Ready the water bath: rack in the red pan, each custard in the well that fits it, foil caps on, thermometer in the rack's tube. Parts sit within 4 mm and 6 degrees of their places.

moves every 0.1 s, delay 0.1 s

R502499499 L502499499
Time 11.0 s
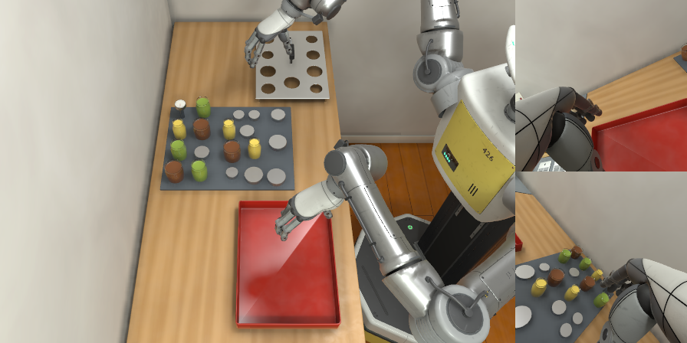C557 R510749515500600500406500467104t509490633i525612635m507613635r489613631e613670552 L527754381500600500594500533104t509510633i525388635m506387635r489387631e582707308

R502496500 L502497499
R501490500e497493501 L501491499e499493501
R501482500e497484501 L501483500e499484501
R502475499e497479501 L502475500e499477501
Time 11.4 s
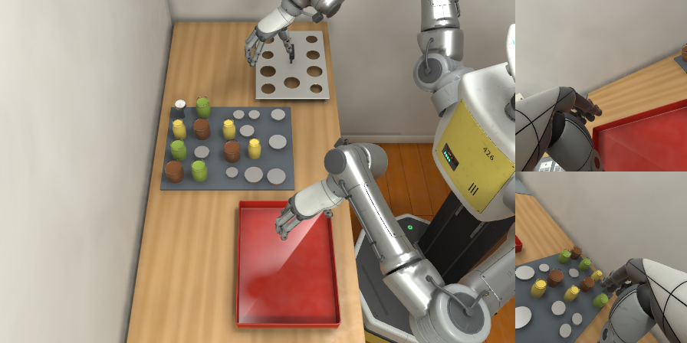C557 R510746515500600500406500467104t509490633i525612635m507613635r489613631e613669552 L527751381500600500594500533104t509510633i525388635m506387635r489387631e582706308

R502471499e499479501 L502471499e500475501
R502473499e498480501 L502473499e500477500
R501476500e498480501 L501476499e500479501
R501478499e497481501 L501479499e499480501
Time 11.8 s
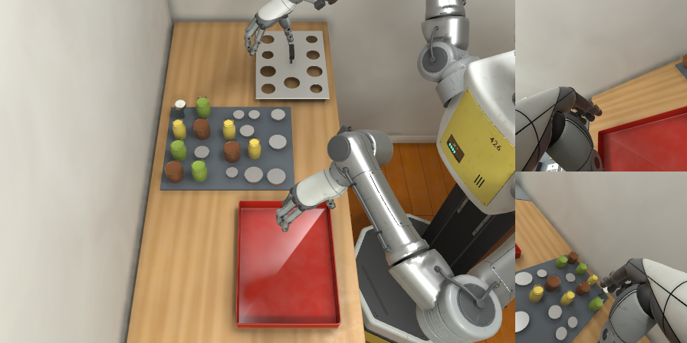C557 R510736515500600500406500467104t509490633i525612635m507613635r489613631e613659552 L527741381500600500594500533104t509510633i525388635m506387635r489387631e582696308

R501478499e497481501 L501478500e499480501
R502479499e497481501 L502480500e499481500
R502479500e497481501 L502479499e499481500
R502482500e496481501 L502482499e499482500
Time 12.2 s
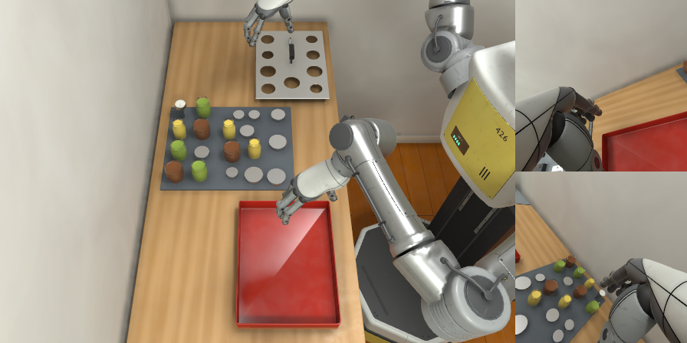C557 R510727515500600500406500467104t509490633i525612635m507613635r489613631e613651552 L527732382500600500594500533104t509510633i525388635m506387635r489387631e582687308

R502489499e495485501 L501489499e499488500
R502496499
hold
hold
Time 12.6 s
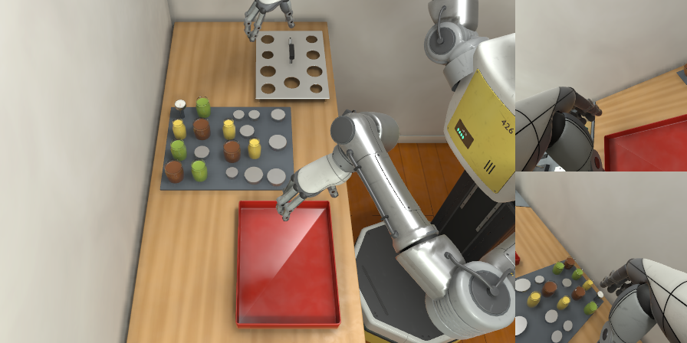C557 R510724515500600500406500467104t509490633i525612635m507613635r489613631e613644552 L527729381500600500594500533104t509510633i525388635m506387635r489387631e581682308

hold
hold
B498499495
B492498481
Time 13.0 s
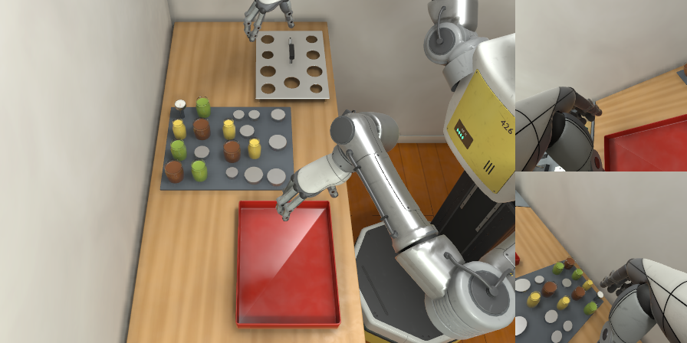C557 R510724515500600500406500467104t509490633i525612635m507613635r489613631e613645552 L527729381500600500594500533104t509510633i525388635m506387635r489387631e582682308

B484497463
B478496448
B474495438
B472495434
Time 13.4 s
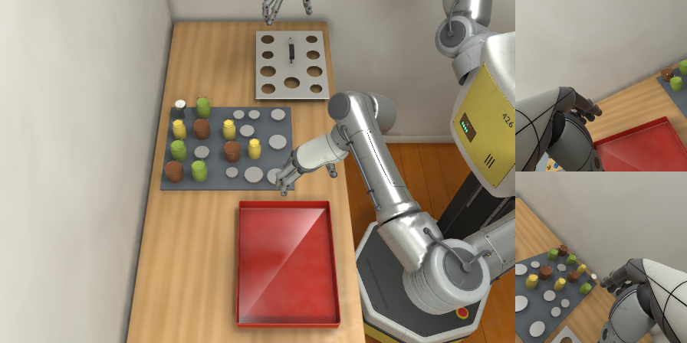C557 R527724535500600500402500478104t509490633i525612635m507613635r489613631e630644558 L528729400500600500598500522104t509510633i525388635m506387635r489387631e576682319

B473496437
B478496447
B484497462
B492498480
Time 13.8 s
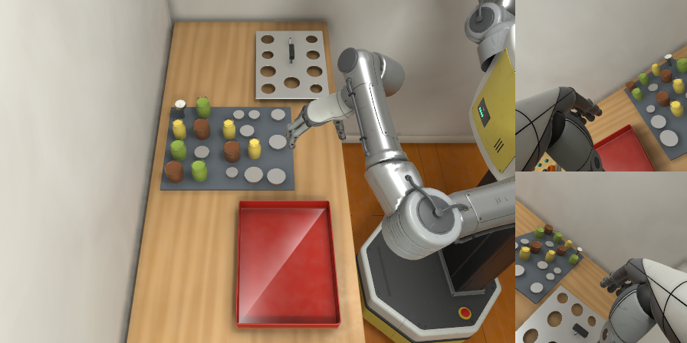C557 R557723560500600500400500494104t509490633i525612635m507613635r489613631e662644567 L536728428500600500600500506104t509510633i525388635m506387635r489387631e568682340

hold
hold
hold
hold
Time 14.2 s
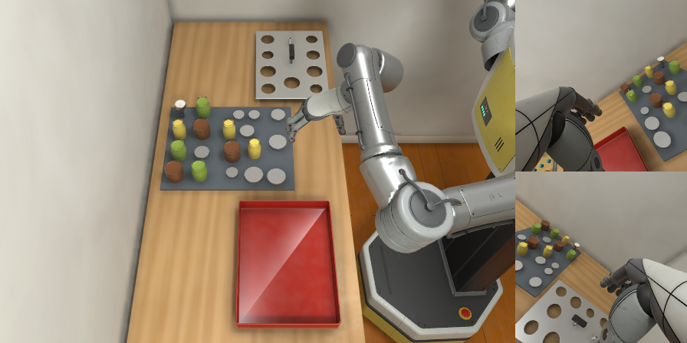C557 R559724563500600500400500496104t509490633i525612635m507613635r489613631e669645568 L535729430500600500600500504104t509510633i525388635m506387635r489387631e567682344

hold
hold
Rr500495501
Rr499471498 L499500498
